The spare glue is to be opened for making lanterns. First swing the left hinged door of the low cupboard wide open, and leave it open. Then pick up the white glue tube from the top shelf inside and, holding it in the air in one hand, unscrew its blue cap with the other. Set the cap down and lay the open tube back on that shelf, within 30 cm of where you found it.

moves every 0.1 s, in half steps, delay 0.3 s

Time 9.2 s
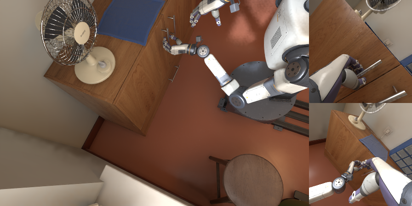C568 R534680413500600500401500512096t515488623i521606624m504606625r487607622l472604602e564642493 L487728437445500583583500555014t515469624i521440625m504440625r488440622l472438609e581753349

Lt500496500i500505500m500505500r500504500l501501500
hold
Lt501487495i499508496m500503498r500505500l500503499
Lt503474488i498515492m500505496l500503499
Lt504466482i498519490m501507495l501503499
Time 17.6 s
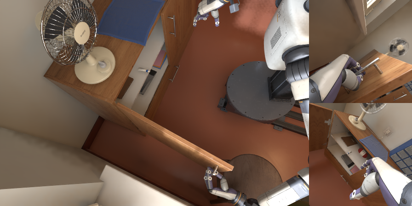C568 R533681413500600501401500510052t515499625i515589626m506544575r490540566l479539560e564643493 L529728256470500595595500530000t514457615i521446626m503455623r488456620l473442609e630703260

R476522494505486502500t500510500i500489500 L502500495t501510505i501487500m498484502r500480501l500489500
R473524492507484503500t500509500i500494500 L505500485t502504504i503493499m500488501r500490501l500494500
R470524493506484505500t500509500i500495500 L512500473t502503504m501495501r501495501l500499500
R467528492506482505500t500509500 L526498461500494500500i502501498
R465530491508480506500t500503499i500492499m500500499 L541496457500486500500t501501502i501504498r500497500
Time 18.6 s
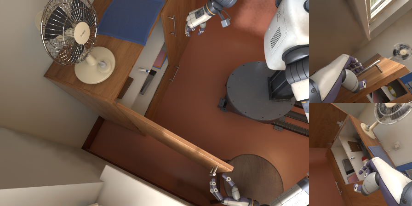C568 R520693410491599511401493484021t515520625i515569625m506543574r490540566l479539560e560650492 L539727246458500591591500542031t514476623i521430626m501430627r487432621l472429609e637703261

R467530490508480506500 L565486540484476526500t500499501
R467530490509482504500e493512492 L552488561480486530500
R467530490509482504500e493510492 L538490572479494532500
R468530488508480506500e493514492 L529490577476498533500
R468532488506480505500e492520494 L526492578476498533500
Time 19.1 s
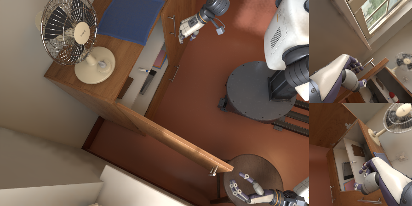C568 R511701407484597517407491466020t515522625i515571626m506543575r490540566l479539560e557655490 L558723250435500576575519564030t515475624i521431626m501429627r487431621l472429609e667710280

R467532490506480505500e494516495 L523492576476500533500
R468530488508480506500e493514492 L518492576476502533500
R470532489508480506500 L510492575474504532500
R471532487508480506500 L502492573475504531500
R470532489508480506500 L493492574475506531500e479548537
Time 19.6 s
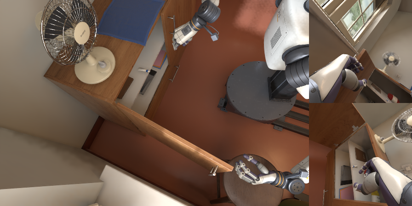C568 R502708405477595521414490450020t515522625i515571626m506543575r490540566l479539560e555659488 L564720269435497576564551558029t515475625i521432626m501429627r487431621l472429609e672724296

R471532487509480504500 L488492571475508531500e472546529
R470532489509480504500 L482492569473510530500e467540516
R470532489508480506500 L476492568472512529500e463534505
R473532488506480505500 L470492567472514527500e455534497
R473532488506482505500 L464492565472514527500e451530491
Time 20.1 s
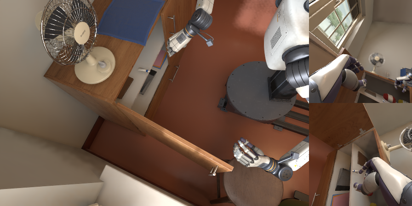C568 R495716402470592524424492435020t515522625i515571626m506543575r490540566l479539560e553663485 L562718287440497580550577541029t515475625i521432626m501429627r487431621l472429609e667735304

R470532489508482506500 L461492563473516525500e446526482
R470532489508480506500 L459492563473516525500
R470534489509480504500 L456490564473516525500
R467536490509480504500 L456490564473516525500
R465536491508480506500 L454492563471516524500
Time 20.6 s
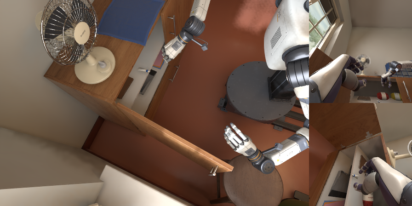C568 R488723399462589524435493424020t515522625i515571626m506543575r490540566l479539560e552666483 L555717302449503586535592518029t515475625i521432626m501429627r487431621l472429609e657741303

R465538491506480505500 L454492563471516524500
R461538494506480505500 L456492564471514524500
R459538495506482505500 L456490564473514525500
R457536498506484505500 L456490564473516525500e423506481
R455532502505488502500 L454490563473516525500e419504481
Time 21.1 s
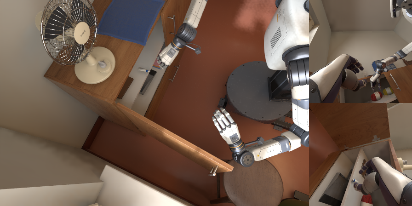C568 R479732396455586523449497414020t515522625i515571626m506543575r490540566l479539560e550671478 L544715318459514590515599492029t515475625i521432626m501429627r487431621l472429609e642745296

R456526504 L456490564473516525500e419498481
R461522509502498501500 L456490564471514526500e417492480
R465518510 L456490564471514526500
R467514509 L456490564473514525500
R473512507 L458490564473516525500
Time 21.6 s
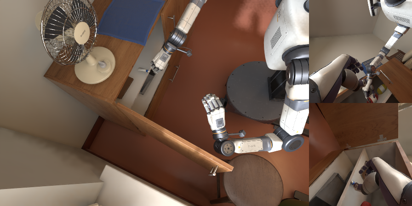C568 R468740396451584522458500409020t515522625i515571626m506543575r490540566l479539560e548675472 L534713334467527591491595469029t515475625i521432626m501429627r487431621l472429609e622746291

R478510505 L458490564473516525500
R481506507 L458490564471516524500
R487506505e499500493 L456490564473514525500e411478508
R492502503 L459490563474514523500e412478515
L462492560477512522500
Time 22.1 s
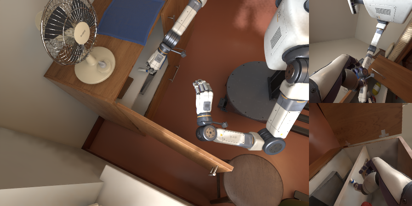C568 R461743399451584523458500409020t515522625i515571626m506543575r490540566l479539560e547679468 L522711352472543586463578449029t515475625i521432626m501429627r487431621l472429609e596740288

L466492551478512521500
L473494540482510516500
L480494530488508512500
L486496522491504509500
L492498512
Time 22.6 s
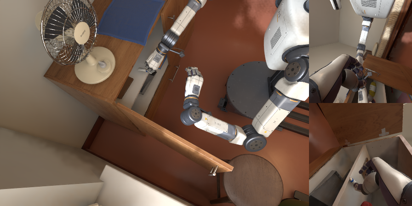C568 R460743399450584523458500409020t515522625i515571626m506543575r490540566l479539560e547678467 L513710365472554579445558440029t515475625i521432626m501429627r487431621l472429609e577734291

hold
L502500501500500500500
L500500500
Lm499500500
Lt500502500i500497500
Lt500511502i499487502m501509492r501506497l501503500
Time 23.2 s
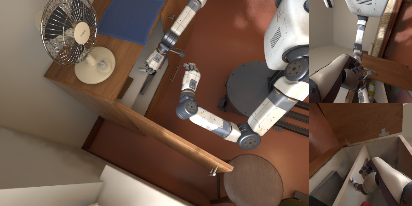C568 R460743399450584523459500409020t515522625i515571626m506543575r490540566l479539560e547678467 L511709368471556577441553439029t515475625i521432626m501429627r487431621l472429609e573733293

Lt500524501i496474501m503524473r502523481l504516493
Lt500531499i495473499m504522461r503529460l507531476
Lt500526497i497477496m498511463r502519454l505528459
Lm498505476r501505468l502513461
Li497492497m499502489r500500488
Lm499499498l500499492
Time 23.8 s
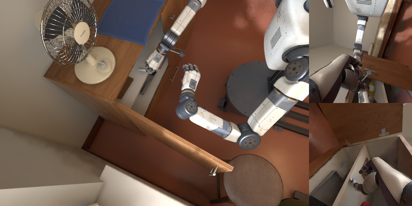C568 R460743399450584523458500409020t515522625i515571626m506543575r490540566l479539560e547678467 L511710368471556577441553439052t515497626i522412628m505449601r489455600l477448600e573733293

Li498499499m500499500r500500498l500499497
R493506501 L500500500499502502500t500484502i498511501m501500499r500499497
R481516507 L500500500497506507500
R466530513500498500500 L499500502494510513500t500486500i498512500
R456538520 L499502502494512517500t500491499i499509499
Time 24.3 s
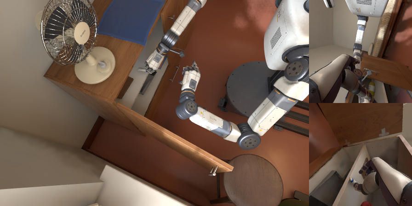C568 R460743399450584523458500409020t515522625i515571626m506543575r490540566l479539560e547678467 L511710368471556577441553439072t515512623i517397625m503454577r490461569l478461560e573733293

R453540521 L498502504493514521500t500490500i500510500
R460538517 L498504504492518523500t500486500i500512500m501501500
R470534513 L498504505491518525500t500488500i500512500
R482528510 L498504505492516523500t500491500i499512500m501500500
R491516505 L499502506491514520500t500492500i499512500
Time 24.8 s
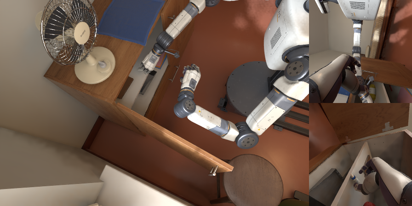C568 R451751403450584522459500409020t515522625i515571626m506543575r490540566l479539560e546688460 L511710368471556577429542443039t515489625i515416625m504455575r490460567l478460559e569730294

L498502504493512516500t500499499i500504499r500500499
R497506501 L498502504495508511500t501485496i502516496m500499498r500500498l501500498
Lt500498499i500504499m500499500r500500499l501500500
Lt501487497i501514497m500500499r500499498l501500499
Lt500504502i499495502m500500501r500500501l500501501
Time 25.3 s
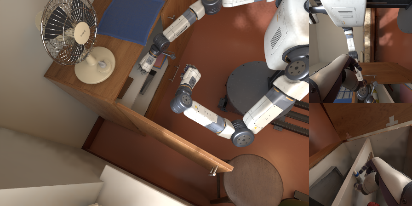C568 R448755404450584522459500409020t515522625i515570626m506543575r490540566l479539560e547692457 L511710370471557577417526450018t515476624i515431625m506455575r490460566l478460559e565728296

Lt501495499i501505499m500500499r500499500l500501500
Rt501501500i499501500 Lt499506502i499492502m500500501r500500501l500500501
R500500500t501501499 L498502499
R500498500
R500496500
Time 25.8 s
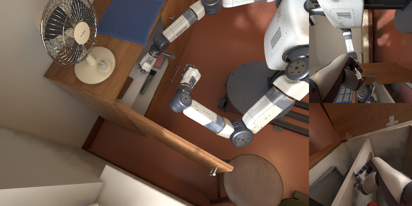C568 R447755404450584522459500409020t515522625i515570625m506543575r490540566l479539560e547692457 L511711370471557577416524451007t515469623i516439624m506455574r490460565l479461559e565728296

hold
Rt500500501
hold
hold
Rt500505500i501494500
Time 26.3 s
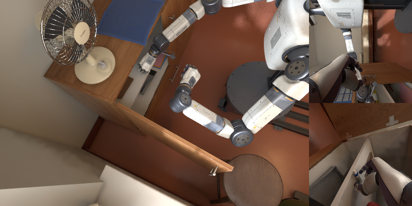C568 R447755404450584522459500409019t515523624i515571625m506543575r490540566l479539560e547692457 L510711370471557577416524451013t515473624i515434625m506455575r490460566l479461559e565728296

Rt500506500
Rt500506500i500494500
Rt500505500i500494500
Rt500505500i500495500
Rt500505500i501494500
Rt500503499i501496499
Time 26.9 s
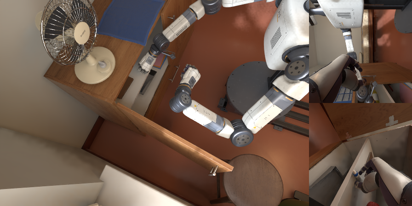C568 R447755404450584522459500409010t515529625i515565626m506543575r490540566l479539560e547692457 L510711370471557577416524451014t515473624i515434625m506455575r490460566l479461559e565728296

Rt500507497i501492497m500500498r500500498l500501498
Rt501511496i502488496m500500497r500500497l501500497
Rt501512496i501489496m500500497r500500497l501500497
R505494498m500500497r500500497l501500497 L500500500498502504500
R514484493m500500497r500500497 L499502502497506507500
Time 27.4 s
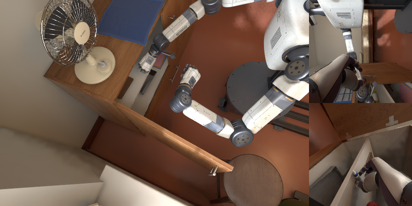C568 R447755404450584522459500409006t515531624i516561625m506544574r490540565l479539558e547692457 L510711370471557577416524451014t515473624i515434625m506455575r490460566l479461559e565728296

R527474488500502500500m500500497r500500497l500500498e499460530 L498502504496510514500
R546472486m500500497r500500497l500500498e496448538 L499504508494514519500
R565470481 L499506508492516523500
R582466480m500500497r500501497l500501498 L498506510489520526500
R590462481495508496500 L495508511488520527500
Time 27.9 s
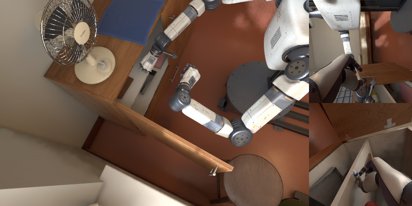C568 R451751403450584522459500409005t516532624i516560625m506544569r490540560l479539555e546688460 L510711370471556578413518455014t515473624i515434625m506455575r490460566l479461559e564727296

R592462485489518491500m500500497 L494508513489522530500e478476501
R582466493485526484500m500500497r499501499l500501499 L494508513489522530500e480468491
R564472498483530484500 L495508511489522530500e482462485
R549478504483532484500 L494510513489522530500e484468493
R538484508482534481500m500501499r500502499l500501499 L494510513489522530500e484474497
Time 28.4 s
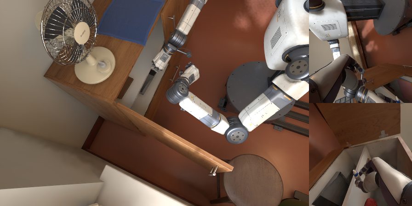C568 R472743399454586522452497412005t516532624i516561625m507544565r491541557l479540552e548677473 L509713373472557577405493470014t515473624i515434625m506455575r490460566l479461559e559723298

R535484509482534481500 L493510515489522530500e482470496
R534484511482534481500 L493510515489522530500e484472497
R534484511483532484500 L495510515489522530500
R534486511483532484500 L495510515489522530500
R533486510483532484500 L494512517489520530500
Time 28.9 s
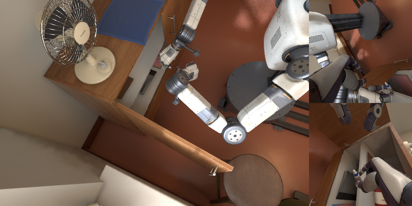C568 R484738400474595519429494430006t516532624i516561625m507545563r490543556l478542551e550675480 L508716376472557577406466491014t515473624i515434625m506455575r490460566l479461559e554715296

R533486510483532484500 L493512516489520530500
R528488510485528484500e506494516 L494512517487522529500e487476501
R526490510486524487500 L493512516487522529500e486470496
R522490505490518489500 L493512516489522530500
R515492505493514492500 L494512519490522528500
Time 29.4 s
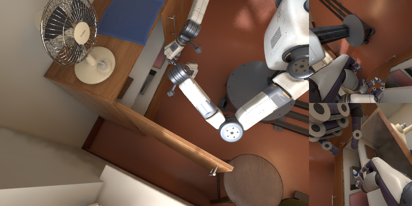C568 R493735402491599509412496453006t516532624i516561625m507545562r490543556l478542551e552676485 L506718380471557577419443511014t515473624i515434625m506455575r490460566l479461559e551712298

R510496502496510494500 L494512519490522528500
L494514517490520528500
L493512515490518526500
L494510513492516523500
L494506513493512516500
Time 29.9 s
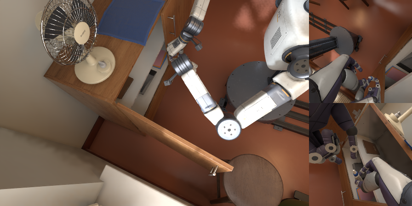C568 R497733403499600503406500465006t516532624i516561625m507545562r490543556l478542551e553675488 L505721385472557577439427532014t515473624i515434625m506455575r490460566l479461559e548708299

L498506510494510513500
L499504506496506509500
L499502502
hold
hold
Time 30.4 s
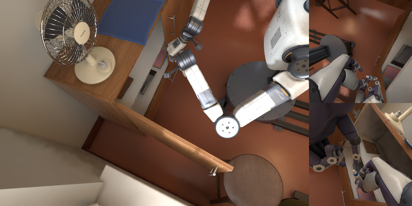C568 R497733403499600503406500465006t516532624i516561625m507545562r490543556l478542551e553675487 L503724388471557577456421543014t515473624i515434625m506455575r490460566l479461559e547707301

L494512513501502498500
L489522526503504499500
L485530537
L485528537502502501500
L488524532
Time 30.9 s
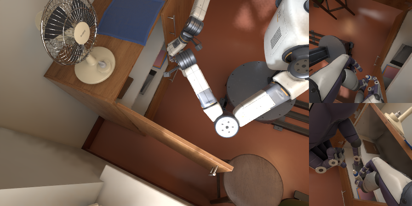C568 R497733403499600503406500465006t516532624i516561625m507545562r490543556l478542551e553675487 L502726390472557577457421543014t515473624i515434625m506455575r490460566l479461559e546708303

L492518523
hold
L498502504
hold
hold
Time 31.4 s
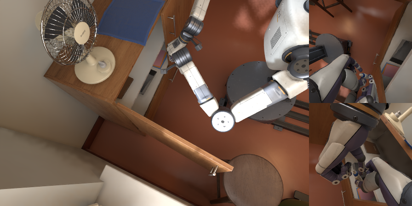C568 R497733403499600503406500465006t516532624i516561625m507545562r490543556l478542551e553675487 L500731397473557578457420543014t515473624i515434625m506455575r490460566l479461559e545710308

Lt500495500i500504500
L499498502
Lt500495500i500504500
Lt500496500i500505500
Lt500496500
Lt500496500i500505500
Lt500499499i500502499
